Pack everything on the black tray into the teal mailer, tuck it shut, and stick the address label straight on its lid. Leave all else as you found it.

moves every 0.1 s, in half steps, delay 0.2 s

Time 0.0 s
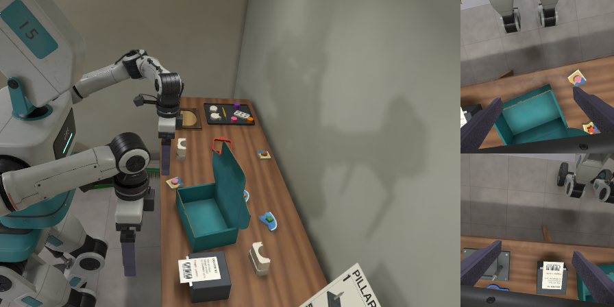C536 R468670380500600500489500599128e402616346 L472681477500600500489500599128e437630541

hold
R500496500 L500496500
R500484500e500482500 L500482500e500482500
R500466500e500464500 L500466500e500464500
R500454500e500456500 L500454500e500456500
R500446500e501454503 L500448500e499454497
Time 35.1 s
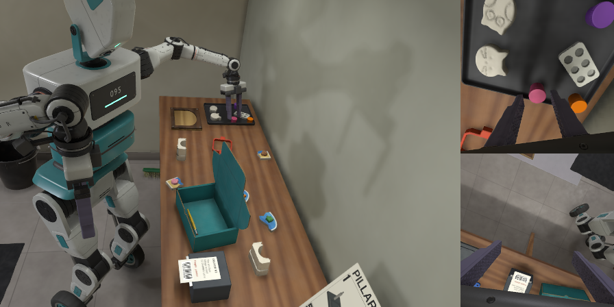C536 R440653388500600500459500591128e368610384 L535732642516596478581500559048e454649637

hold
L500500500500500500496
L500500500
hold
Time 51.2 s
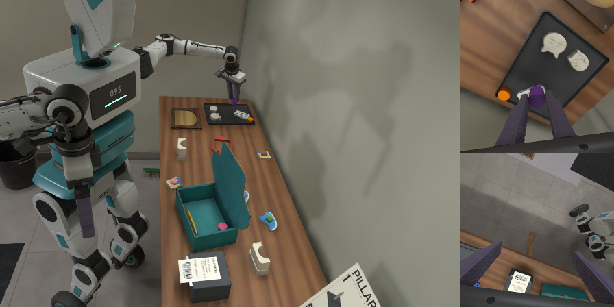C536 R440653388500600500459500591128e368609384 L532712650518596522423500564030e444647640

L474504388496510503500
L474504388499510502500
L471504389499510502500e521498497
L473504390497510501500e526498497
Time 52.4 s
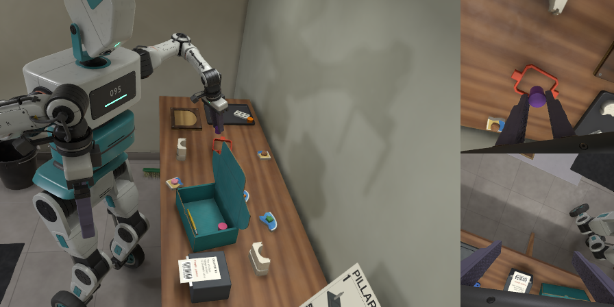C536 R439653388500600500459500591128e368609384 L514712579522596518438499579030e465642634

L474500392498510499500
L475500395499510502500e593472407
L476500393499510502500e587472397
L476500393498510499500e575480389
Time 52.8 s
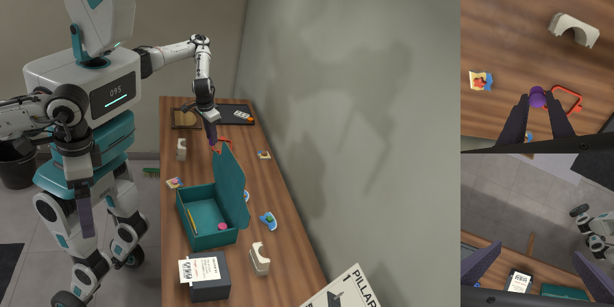C536 R440653388500600500459500591128e368609384 L508712556524596516444500583030e486636619

L474500392497510501500e562486383
L479500390497510501500
L484500390499510502500
L494500391500510500500
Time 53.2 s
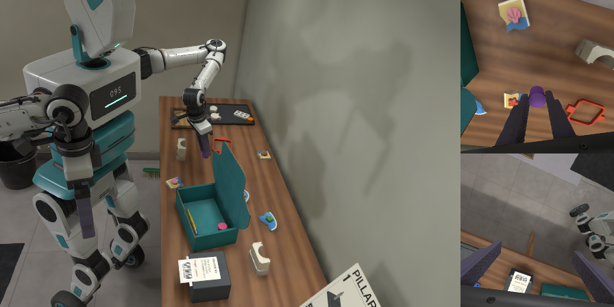C536 R440653388500600500459500591128e368610384 L503712533524596514451500587030e503631594

L506500390498510499500
L518500393497508501500e507498406
L532498396498508499500e501496414
L546500400498506499500e497502423
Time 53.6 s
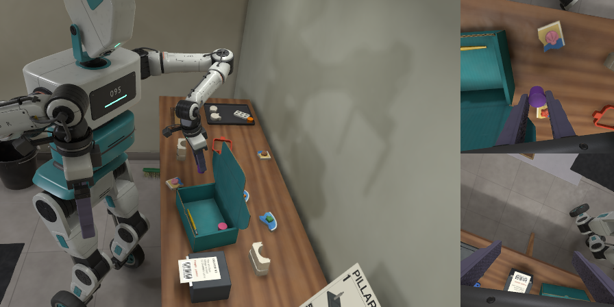C536 R440653388500600500459500591128e368609384 L501712506525596513457499590030e510631563

L552500405498506499500e493508430
L557500412498506499500e491510436
L558500419496506498500e489508444
L547500438
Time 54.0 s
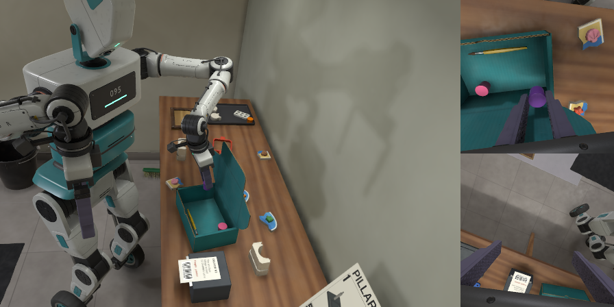C536 R440653388500600500459500591128e368610384 L509712487524596512461499592030e509632550

L534500461499504497500
L520498481
hold
hold
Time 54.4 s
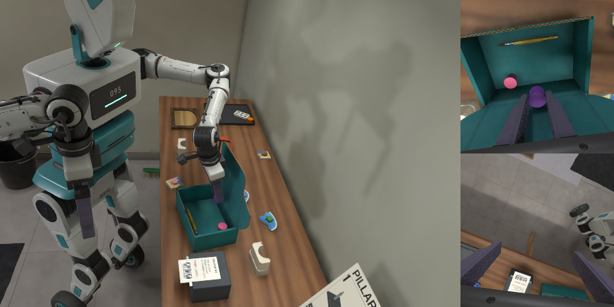C536 R440653388500600500459500591128e368609384 L519712472525596510464499593030e506634539

hold
hold
hold
L502500501
hold
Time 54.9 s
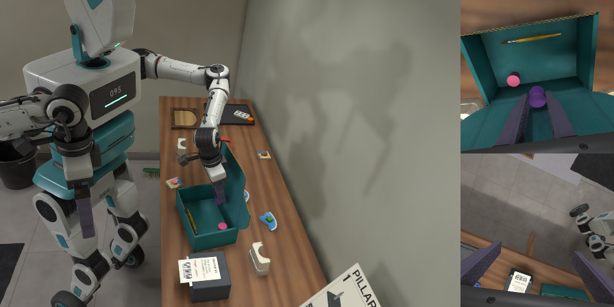C536 R440653388500600500459500591128e368609384 L519712472526596510464500593030e506633539

hold
hold
L500518500
L500540500
L500560500
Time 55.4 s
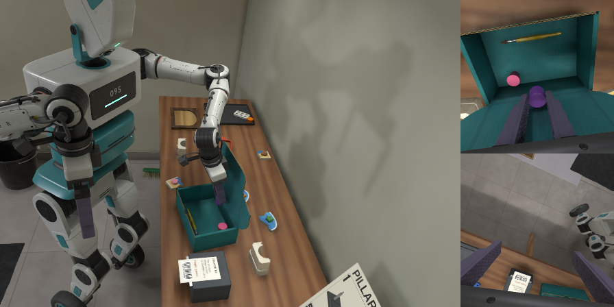C536 R440653388500600500459500591128e368609384 L520712472526596510464500593030e506633539

L500570500
L500566500e497530492
L500554500
L500538500
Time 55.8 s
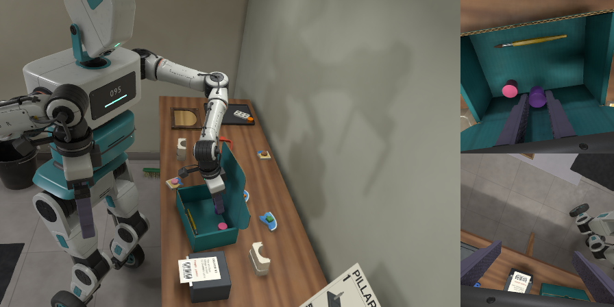C536 R440653388500600500459500591128e368609384 L520727472526596510464500593030e506642537

L500528500500500500512
L500514500
hold
hold
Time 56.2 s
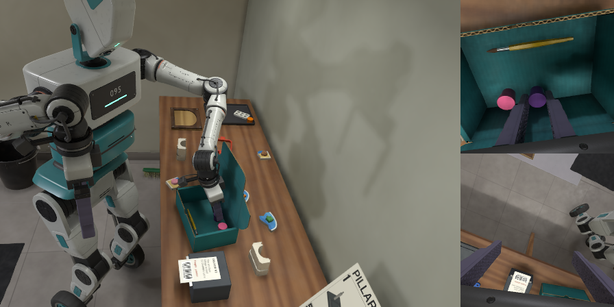C536 R440653388500600500459500591128e368609384 L520734472526596510464500593041e506645536

L500500500
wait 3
L500478500
L500452500500500500521
L498424504
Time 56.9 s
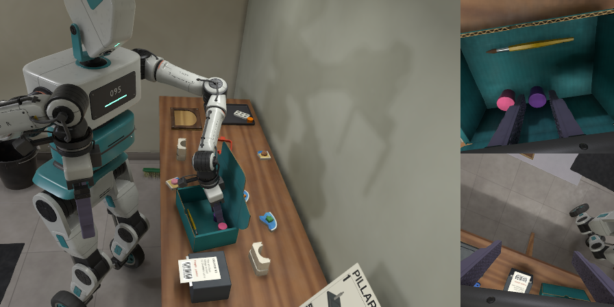C536 R440653388500600500459500591128e368609384 L520734472526596510464500593042e506645536

L491414514499498502500e508448526
L468440544e513456548
L447478574498498504500e517478572
L437498590499498506500e515490580
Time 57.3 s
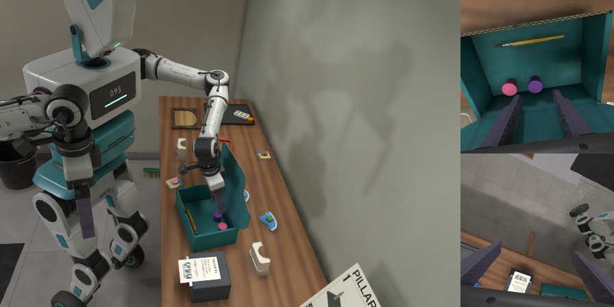C536 R440653388500600500459500591128e368609384 L519719473526596510464500593063e507637540

L437502594499496506500e509492578
L443504597500496504500
L452502601500498504500
L464502607499498506500
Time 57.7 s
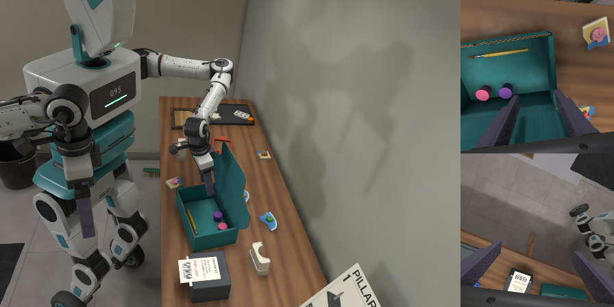C536 R440653388500600500459500591128e368610384 L507716491523597508462501593063e510633556

L474502610499496506500
L487502611499496506500
L496502611499498506500
L502502612499498506500e443502624
